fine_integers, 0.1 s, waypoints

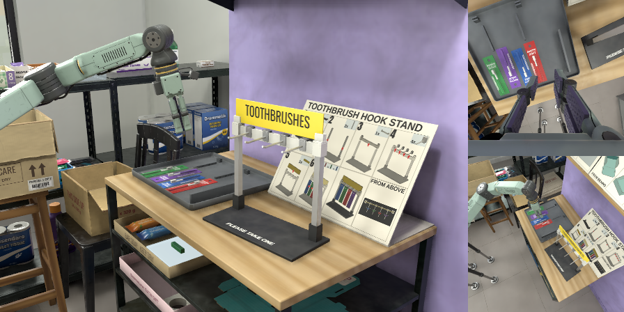R 832 -64 1050, 20 -8 -98, -22 -98 4, 30. Base. Camera 304 -1253 1350, 49 82 -29, 86 -51 0
83162,-6427,104982,30481,-3304,3174,3000,0,0,0

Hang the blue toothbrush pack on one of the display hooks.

83665,-3149,100441,30956,-1240,2772,2999,42,-2,-1
